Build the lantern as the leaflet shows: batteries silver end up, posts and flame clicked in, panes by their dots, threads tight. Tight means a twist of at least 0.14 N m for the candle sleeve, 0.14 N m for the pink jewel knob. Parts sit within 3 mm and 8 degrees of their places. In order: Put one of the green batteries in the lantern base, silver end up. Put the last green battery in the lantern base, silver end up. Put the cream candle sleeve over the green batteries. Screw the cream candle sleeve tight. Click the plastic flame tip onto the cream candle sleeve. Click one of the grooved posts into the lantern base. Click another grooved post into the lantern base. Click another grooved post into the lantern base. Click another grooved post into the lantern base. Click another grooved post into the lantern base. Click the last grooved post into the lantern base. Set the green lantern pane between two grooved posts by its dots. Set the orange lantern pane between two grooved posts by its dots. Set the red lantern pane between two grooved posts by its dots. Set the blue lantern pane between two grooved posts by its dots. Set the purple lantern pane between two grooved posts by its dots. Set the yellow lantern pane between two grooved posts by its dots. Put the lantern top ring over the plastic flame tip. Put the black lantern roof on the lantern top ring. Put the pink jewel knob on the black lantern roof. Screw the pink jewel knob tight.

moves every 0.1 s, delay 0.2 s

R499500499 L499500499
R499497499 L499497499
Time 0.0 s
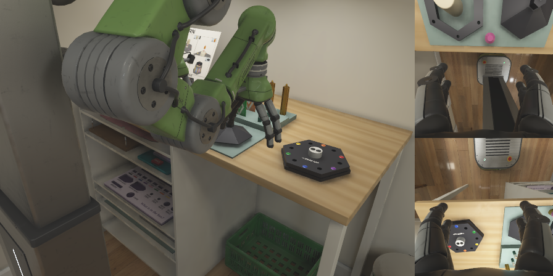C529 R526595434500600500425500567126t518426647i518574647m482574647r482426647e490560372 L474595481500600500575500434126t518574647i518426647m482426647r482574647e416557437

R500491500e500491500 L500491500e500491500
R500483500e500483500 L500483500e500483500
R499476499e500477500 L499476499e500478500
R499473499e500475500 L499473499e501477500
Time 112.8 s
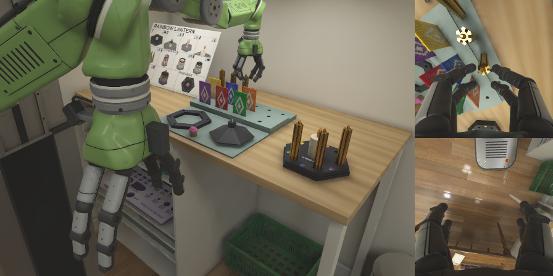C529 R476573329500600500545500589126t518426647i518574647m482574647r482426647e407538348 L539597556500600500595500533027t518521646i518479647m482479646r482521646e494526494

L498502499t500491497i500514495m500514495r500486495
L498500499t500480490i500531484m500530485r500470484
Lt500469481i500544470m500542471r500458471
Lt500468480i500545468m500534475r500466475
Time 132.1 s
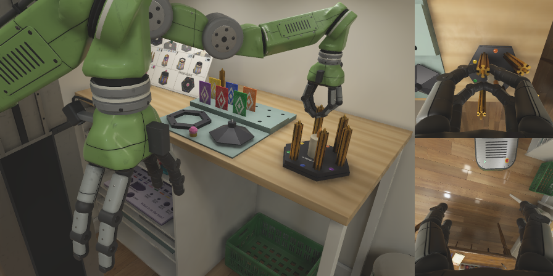C529 R476573329500600500545500589126t518426647i518574647m482574647r482426647e407538348 L580595465499600502573502432014t518513645i518484646m482495642r482504642e505538448

L499501500i502547466
Li502547466
Li502547466
Li502547466
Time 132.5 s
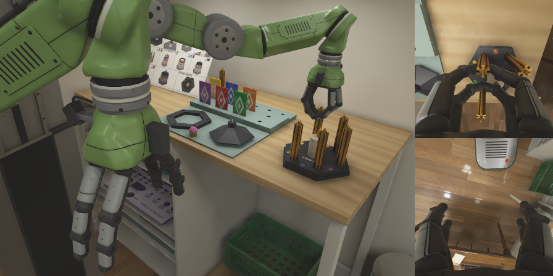C529 R476573329500600500545500589126t518426647i518574647m482574647r482426647e407538348 L580596466499600502573502432014t518513645i518484646m482495642r482504642e505538448

L498500499i502547466
L498502499i502547466
L498504500i502547466
L499504500t500468481i502547466
L499505500i502547466
L498507499i502547466
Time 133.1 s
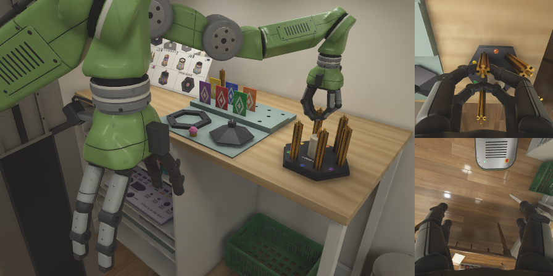C529 R476573329500600500545500589126t518426647i518574647m482574647r482426647e407538348 L580597466499600502573502432014t518513645i518484646m482495642r482504642e505539448

L497509499i502547466
L497511499i502547466
L497512500i502547466
Li502547467
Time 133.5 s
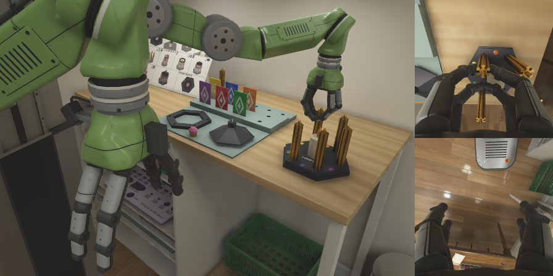C529 R476573329500600500545500589126t518426647i518574647m482574647r482426647e407538348 L580598465500600503573502432013t518513645i518484645m482495642r482504642e505539448

Lt500467479i500547468
hold
hold
L497505499
L497501499t500474486i500538478m500528481r500472481
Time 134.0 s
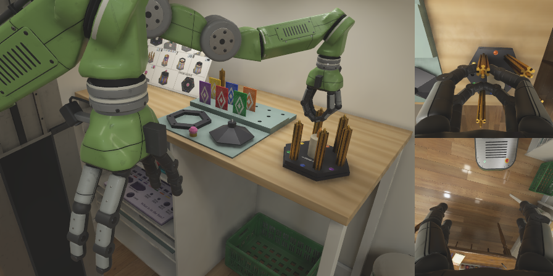C529 R476573329500600500545500589126t518426647i518574647m482574647r482426647e407538348 L580598466501600503573502432013t518513645i518484645m482495642r482504642e505540448

L498500499t500491496i500515495m500511495r500489495
L498500499t500501500i500501500m500500501r500500501
Lt500501500i500500499m500499500r500501500
Lt500502500i500499500m500499499r500501499
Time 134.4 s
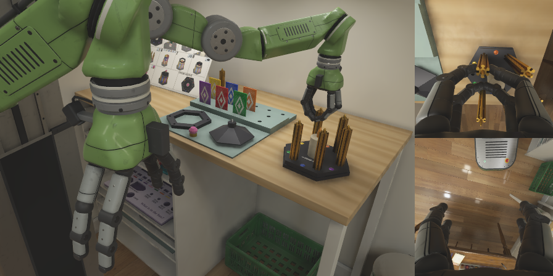C529 R477573329500600500545500589126t518426647i518574647m482574647r482426647e407538348 L580598466499600503573502432015t518513645i518482646m482494643r482505643e505539448

Lt500502500m500499499r500501499
Lt500504500i500498500m500497500r500503500
Lm500498500
L498497500t500501500i500498500r500502500
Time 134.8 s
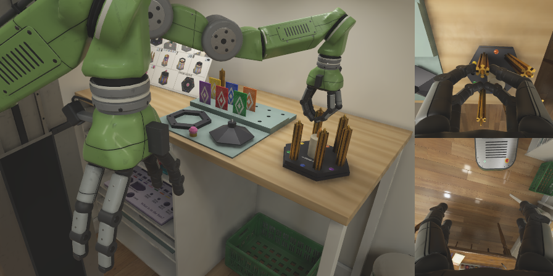C529 R476573329500600500545500589126t518426647i518574647m482574647r482426647e407538348 L580598465499600502573502432020t518516646i518480646m482492643r482507643e505539448

L498487500499500499500t500499500i500499500
L498474500498500498500t500500501m500494501r500506501
L498460501498500499500t500502500i500501500m500492502r500509502
L496451505498498501500t500502501m500491503r500509503
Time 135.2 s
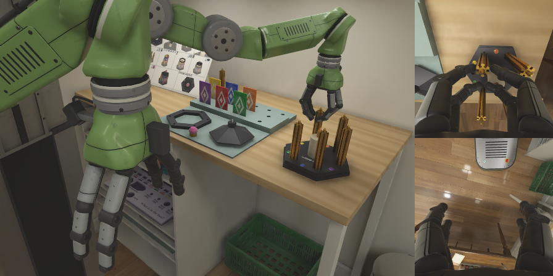C529 R476573329500600500545500589126t518426647i518574647m482574647r482426647e407538348 L580593465501600501573500432024t518518646i518478646m482489643r482510643e504538448

L490456519498486502500t500502500r500506502
L482468535498472503500t500502501i500499501m500495502r500505502
L475485547497463503500
L472498554497459502500m500498500
